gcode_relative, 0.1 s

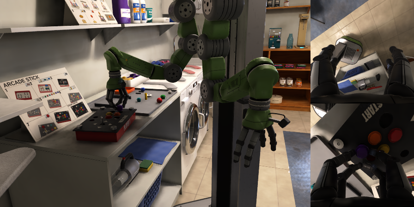R 435 -214 86, 0 0 -100, 92 38 0, 29, tips 18 -22 147, 18 23 147, -18 7 142, -18 -7 142. L 86 439 75, 0 0 -100, 92 39 0, 126, tips 18 74 147, 18 -74 147, -18 -74 147, -18 74 147. Base. Camera 568 1068 477, -24 -93 -29, -96 27 -5

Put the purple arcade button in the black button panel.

T1 G91 G1 X0.3 Y0.3 Z-2.0 A0.0 B0.0 C0.0 S14.1
